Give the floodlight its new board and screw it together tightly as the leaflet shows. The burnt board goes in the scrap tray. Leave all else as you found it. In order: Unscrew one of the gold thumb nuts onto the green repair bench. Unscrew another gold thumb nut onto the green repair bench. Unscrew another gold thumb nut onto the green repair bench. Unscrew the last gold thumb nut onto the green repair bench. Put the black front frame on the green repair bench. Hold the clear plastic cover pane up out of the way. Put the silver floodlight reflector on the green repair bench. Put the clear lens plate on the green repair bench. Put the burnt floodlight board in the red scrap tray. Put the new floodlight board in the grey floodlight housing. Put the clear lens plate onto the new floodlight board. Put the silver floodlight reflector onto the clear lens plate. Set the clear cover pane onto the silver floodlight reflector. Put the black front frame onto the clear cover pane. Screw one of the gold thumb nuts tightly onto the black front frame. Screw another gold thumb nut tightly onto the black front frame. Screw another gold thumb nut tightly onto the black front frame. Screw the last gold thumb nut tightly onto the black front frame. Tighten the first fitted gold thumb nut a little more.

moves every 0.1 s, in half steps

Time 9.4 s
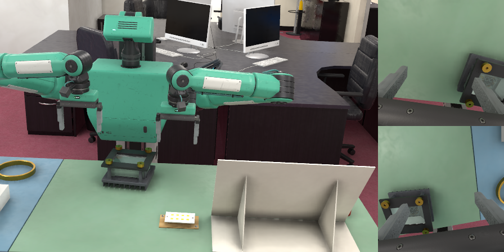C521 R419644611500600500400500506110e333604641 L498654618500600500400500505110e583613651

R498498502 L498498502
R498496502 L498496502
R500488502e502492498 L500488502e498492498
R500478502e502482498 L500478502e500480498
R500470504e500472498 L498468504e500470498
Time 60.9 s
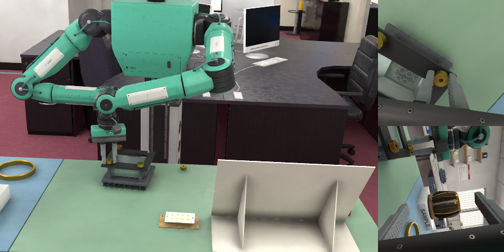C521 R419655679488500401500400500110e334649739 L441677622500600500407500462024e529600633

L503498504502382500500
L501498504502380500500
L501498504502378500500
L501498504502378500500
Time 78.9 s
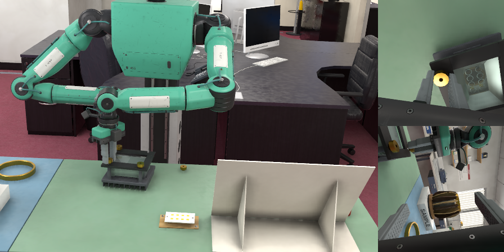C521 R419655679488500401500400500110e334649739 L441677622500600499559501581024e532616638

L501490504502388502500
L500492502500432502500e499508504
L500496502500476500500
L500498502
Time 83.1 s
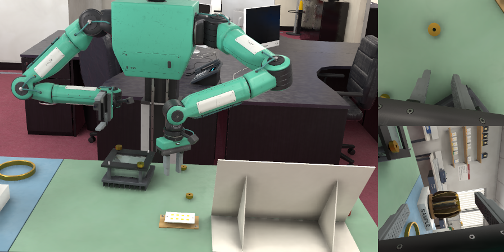C521 R420655679488500401500400500110e334649739 L494681619500600499413500451036e579598645

L427446556500592500500e452466470
L425456559500592500500e439474470
L421470559500592500500
L417482562500592500500
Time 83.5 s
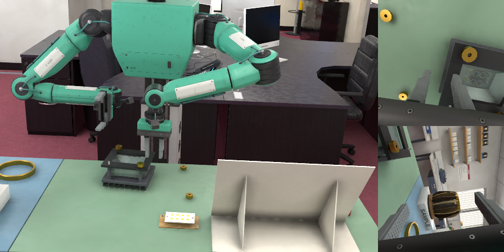C521 R420655679488500401500400500110e334649739 L477673630500600499402500518036e566592638

L416490564500592500500
L416496564500592500500
L416496564500592500500
L418496564500592500500
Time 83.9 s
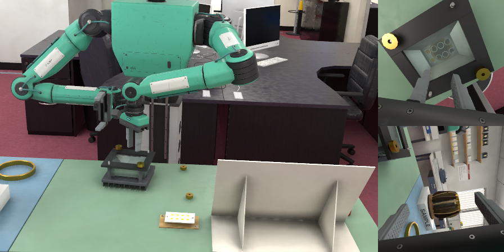C521 R420655679488500401500400500110e334649739 L460672642500600499430500572036e548592633

L421494561500592500500
L438494549500592502500
L456496536500586502500
L478498519500554500500
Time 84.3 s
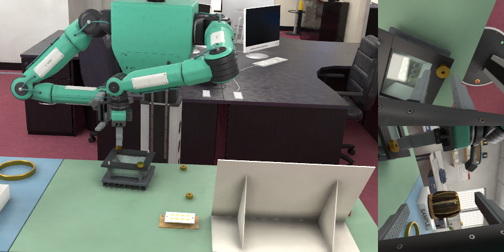C521 R419655679488500401500400500110e334649739 L445672653500600500496500600036e531591632

hold
hold
hold
hold
hold
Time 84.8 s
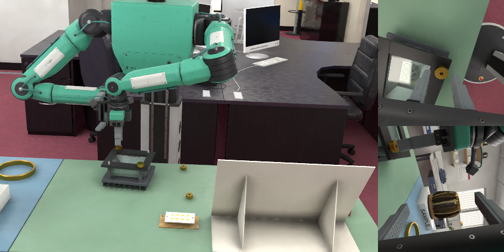C521 R419655679488500401500400500110e334649739 L445672653500600500499500600036e530590632

L503512504500500502500
L503526504
L504528503
L502520502500500500465
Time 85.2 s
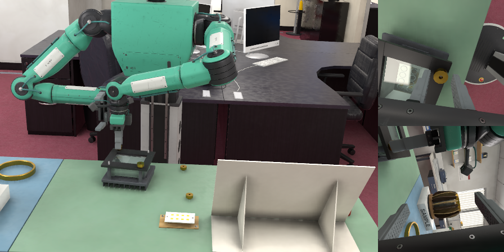C521 R419655679488500401500400500110e334649739 L445676653500600500499500600036e530593632

L500510502
hold
hold
hold
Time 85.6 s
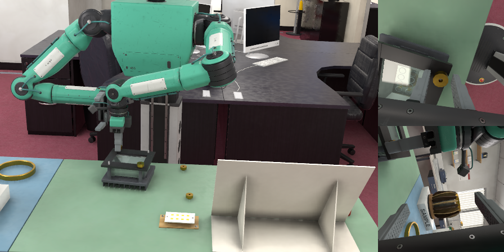C521 R419655679488500401500400500110e334649739 L445678653500600500499500600036e529594632

hold
hold
hold
L502500502500492500500
